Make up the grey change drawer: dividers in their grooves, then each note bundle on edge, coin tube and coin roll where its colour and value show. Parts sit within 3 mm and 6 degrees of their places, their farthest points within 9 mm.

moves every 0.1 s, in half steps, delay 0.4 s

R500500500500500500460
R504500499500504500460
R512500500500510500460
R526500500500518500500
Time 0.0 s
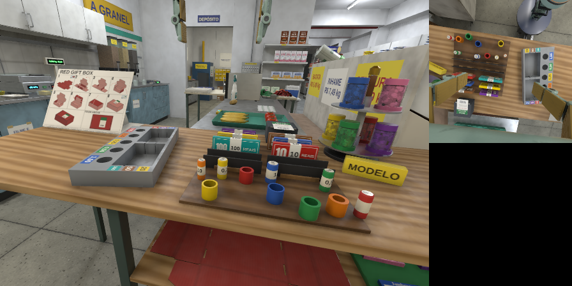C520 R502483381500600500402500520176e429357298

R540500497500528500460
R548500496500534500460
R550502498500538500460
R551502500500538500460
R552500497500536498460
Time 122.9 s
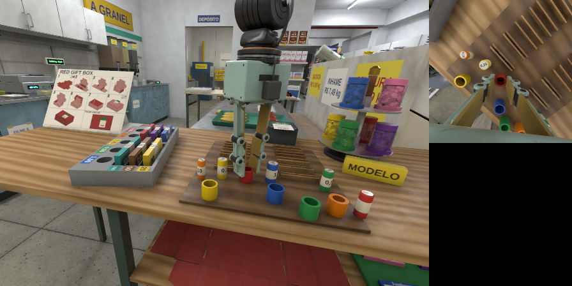C520 R523553360500600500588500547034e462381309

R427444559498490502500
R416462567498488502500
R411484572500486502500
R409496574500486502500
R409500572501486504500
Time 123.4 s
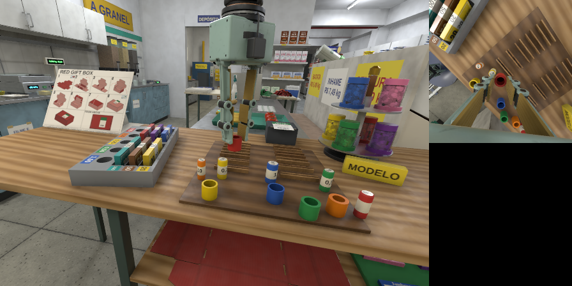C520 R512533368501600500586499551034e450371306

R409500574503486504500
R409500572503486504500
R409502572503488504500
R409502572502488502500
R409502572502486502500
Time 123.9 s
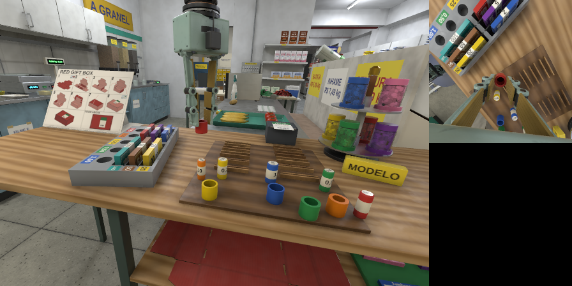C520 R489529387501600499579500561034e435369314

R409500572502486502500
R411502572501486504500
R409502572501488504500
R409502574503488504500
R409500572502486502500
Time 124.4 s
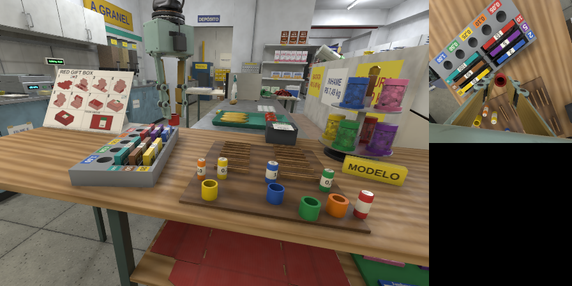C520 R466529406502600499571499570034e423370324

R413504572502486502500
R418516567502488502500
R429530559503490504500
R447548544505492503500
R466560528
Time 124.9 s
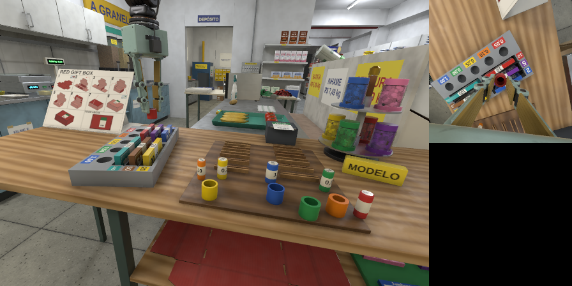C520 R442529425501600499562500578034e411374335

R482552513504498501500
R495536505
R502518500
hold
hold
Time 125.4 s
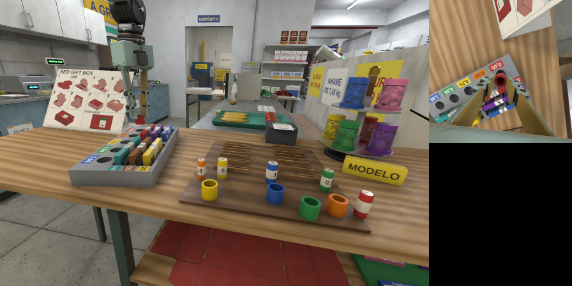C520 R427540437501600499557501582034e403382347

hold
R500504498
R500508498
R500512500
R500514500
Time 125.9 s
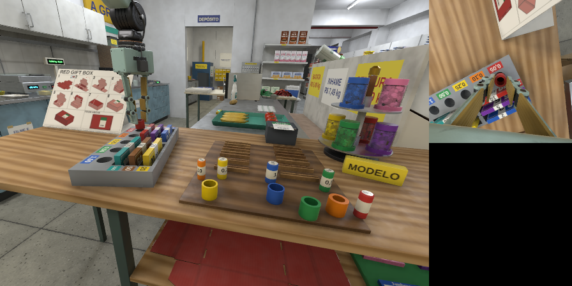C520 R427543437500600500557500582034e404384349

R500518500
R500520500
R500522500
R500522500
R500514500
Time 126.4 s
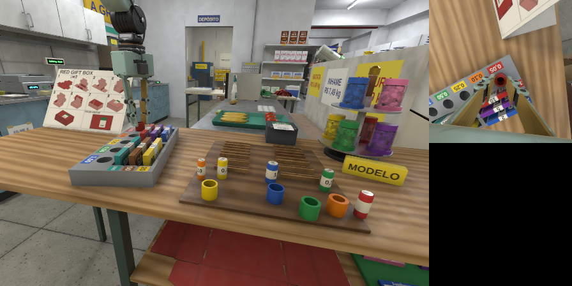C520 R427546437500600500557500582034e404385350

R500506500
hold
hold
R500502500500500500513
R500500500
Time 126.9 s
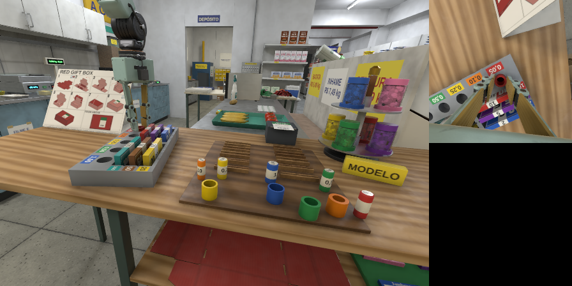C520 R427550437500600500557500582034e405387352

hold
hold
hold
hold
hold
R500486500500500500504
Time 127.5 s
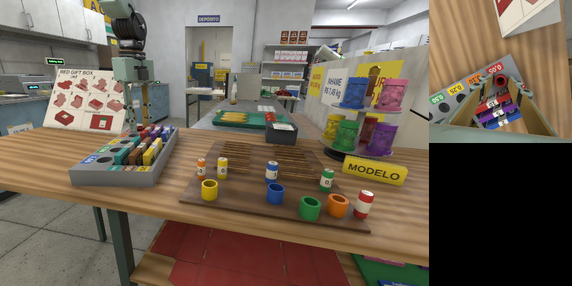C520 R427550437500600500557500582047e405388352

R502470498
R512446490
R527434481
R551440463
R568460448
R583482437
R588492434
R590498432
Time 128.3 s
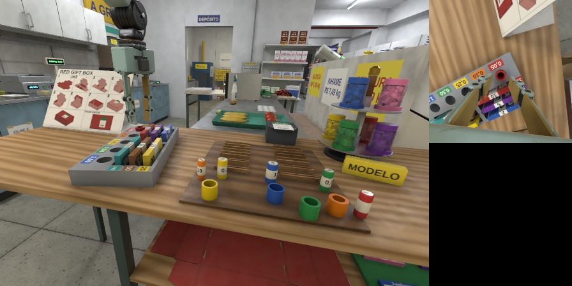C520 R430541435501600500556499583051e405382346

R590500432
R588500432
R590500434
R590500432
R590500432
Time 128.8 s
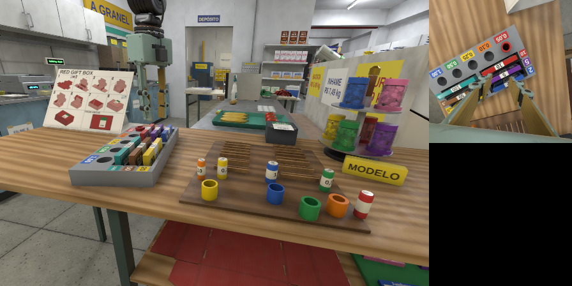C520 R450535419500600501556499583051e416375335

R590500432
R590500432
R590500432
R588500434
R588500434
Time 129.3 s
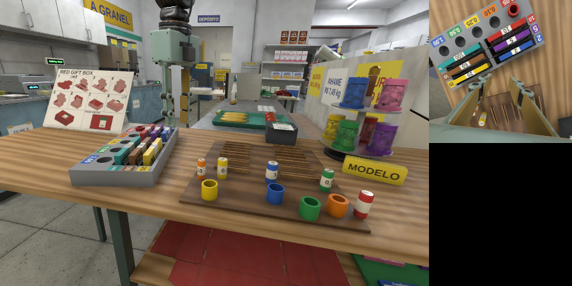C520 R474535401499600501556499583051e429372325

R588500432
R588500432
R590500432
R590500434
R590500434
